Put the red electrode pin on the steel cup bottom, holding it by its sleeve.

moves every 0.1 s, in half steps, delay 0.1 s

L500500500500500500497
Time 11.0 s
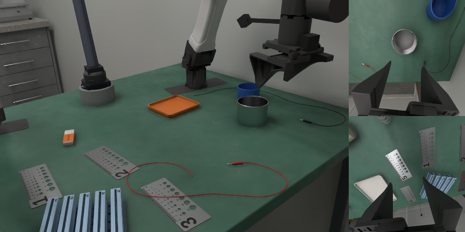C524 R424556354501600501589498545075 L554558420498600499589502546075

L499502490495492497500
L496504474490478492496
L490506461485466489500
L486510452483456488496
L481508449483454488500
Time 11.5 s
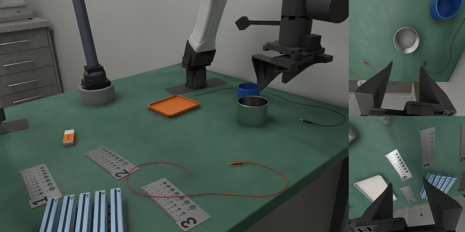C524 R424556354502600501589498545075 L553559417500600497584502554064

L478506446480454486496
L479502448480452486500
L479502450482452486496
L480502452482450486500
L481504451484450485496
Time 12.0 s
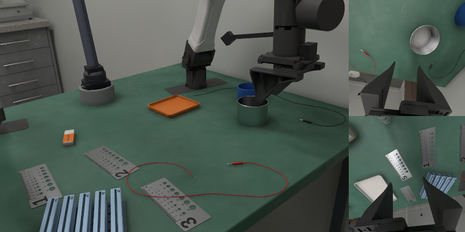C524 R424556354502600501589498545075 L549563410504600492571502570056

L480514453488450486500
L480526453491452488496
L480530453493452487500
L478530452493452487496
L479528450492450485500
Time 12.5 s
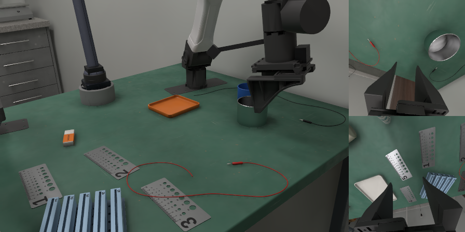C524 R424556354502600501589498545075 L544565402513598488550504586044

L481524443492450485496
L481526449494450485500
L481526459500450485495
L482522463500450485500
L483520465502450483497
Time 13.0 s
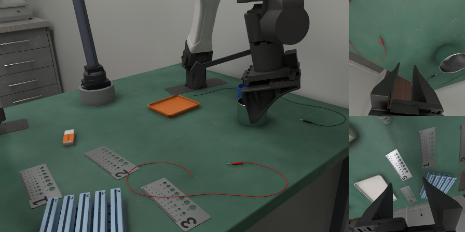C524 R424556354502600501589498545075 L539568396521597490529504596035

L481522468502450483500
L480526468504452483497
L476530463504454484500
L474536455502458485500
L474540455503466487500
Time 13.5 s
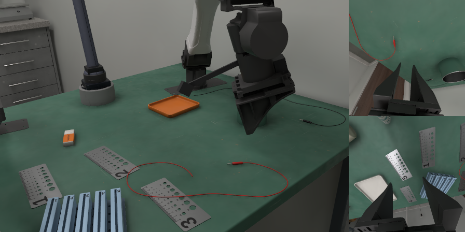C524 R424556354502600501589498545075 L534570389529596494508504600029

L477542465503472489500
L482540476504480491500
L490532486
L496524493504490493500
hold
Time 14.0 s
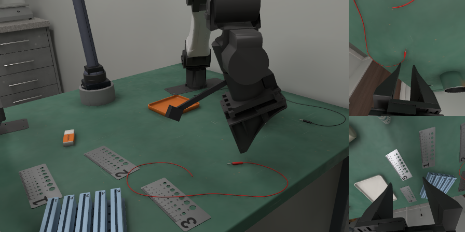C524 R424556354502600501589498545075 L530576383533594498496504600029

hold
hold
L499514496503498495494
L499520480497494495500
L497530464490492492495
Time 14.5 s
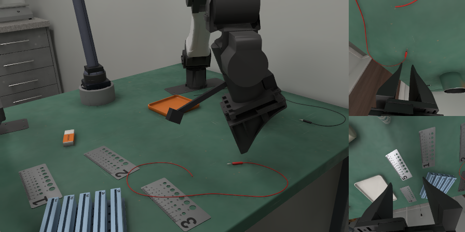C524 R424556354502600501589498545075 L530576383534594498494504600023

L494550468494492491500
L493566479498494492500
L494568491502494493500
L497564503
L498554509507496494500
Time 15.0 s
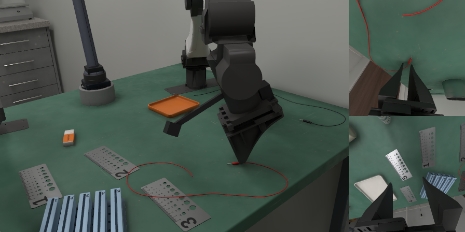C524 R424556354502600501589498545075 L529582380536593497492506599018

hold
hold
hold
L499536502503498497482
hold
L500536500
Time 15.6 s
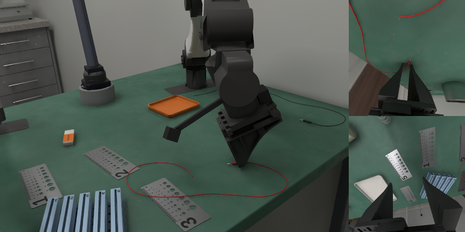C524 R424556354501600501589498545075 L529583381536593498492506599004

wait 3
L504500507500512500500
L510464514499526502500
L514434523494538501500
L517410533492548502500
L525396541488552501500
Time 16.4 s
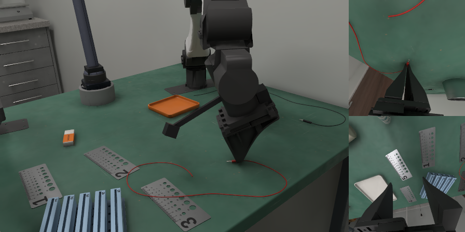C524 R424556354502600501589498545075 L530581383536593497500504600004

L531396550484552500500
L536418567487554499500
L539444587492556500500
L536466594496556499500
L534476595498558500500
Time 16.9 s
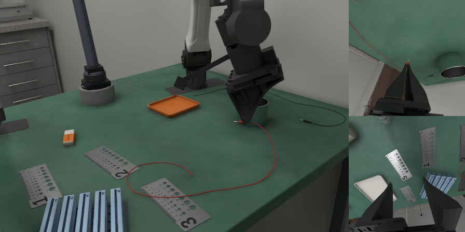C524 R424556354501600501589498545075 L537567399533593484528506596004

L531476591496558499500
L530474585491556498500
L533474582489550499500
L535478580489542497500
L529490567491534498500
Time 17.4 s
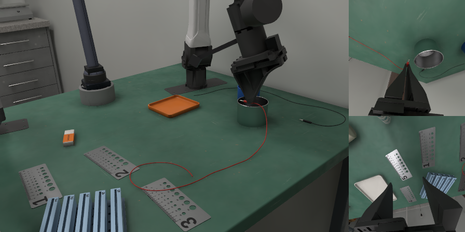C524 R424556354501600501589498545075 L543564418529593477551505586004

L521502552
L511510534
L505510519
L502502508
hold
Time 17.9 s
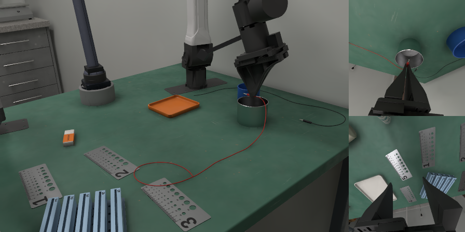C524 R424556354502600501589498545075 L546566427527593475558505581004

hold
L505508488
L509530485490504501500
L509554494494504501500
L507576502499504504500
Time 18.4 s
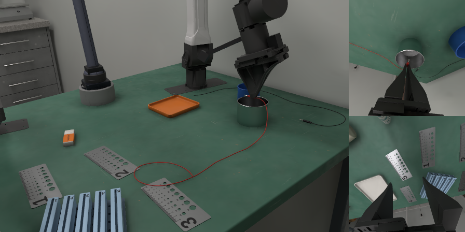C524 R424556354502600501589498545075 L547568426527592472559507580004

L504582509503504505500
L502580510
L500568508503504505500
L499552504501504504500
L498538500
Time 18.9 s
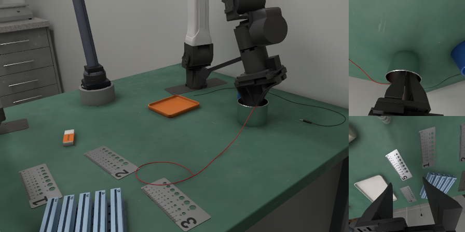C524 R424556354502600501589498545075 L546580429525594476559505580004

L498530500500504502500
L499524502
hold
hold
hold
L497520505503502503510
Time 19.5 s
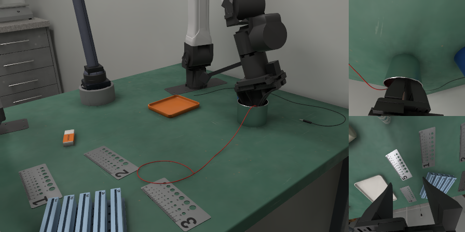C524 R424556354501600501589498545075 L547582428525593475560505580003

L497520505503502503507
L495516512
L488490526508502508500
L479458540515502511500
L466430554518504516500
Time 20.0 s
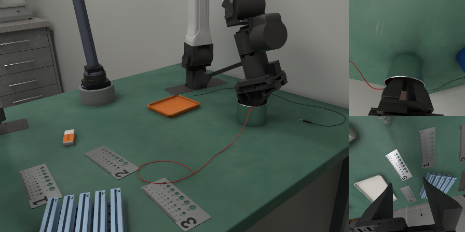C524 R424556354501600501589498545075 L547581429525594475560505580010

L459400558522506521507
L471384532519506526500
L486388510520504532521
L500408498521502534500
L505436497522502531539
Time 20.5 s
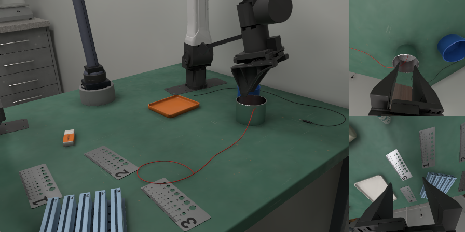C524 R424556354501600501589498545075 L545563430516597481560506580036

L500464502524504529500
L496478509518504522500
L494484510
hold
hold
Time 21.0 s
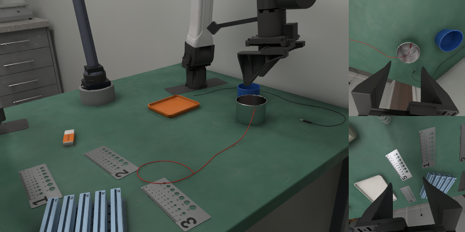C524 R424556354501600501589498545075 L547558428507599488559505580075

hold
L498500500504502507500
hold
L500500498
hold
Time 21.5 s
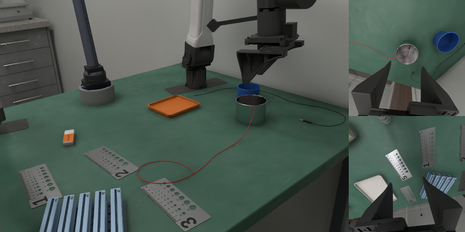C524 R424556354501600501589498545075 L546557429505599490560505580075

hold
hold
hold
hold
hold
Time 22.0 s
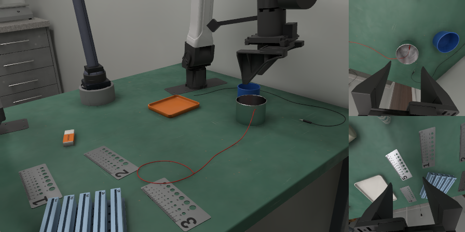C524 R424556354501600501589498545075 L546557429505599490560505580075

hold
hold
hold
hold
hold
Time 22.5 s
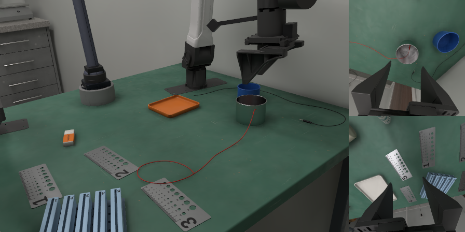C524 R424556354501600501589498545075 L546557429505599490560505580075

done
